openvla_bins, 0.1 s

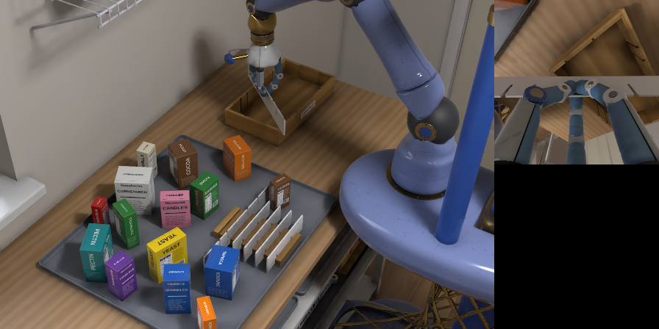R 45 -197 1962, 4 78 63, 23 -62 75, 0, tips 0 -7 146, 6 3 146, -9 5 146. Base. Camera 1273, 1 -76 -65

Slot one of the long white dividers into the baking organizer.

132 119 142 129 148 144 1 128 128 128 128 128 128 128 128 128 128 128 128
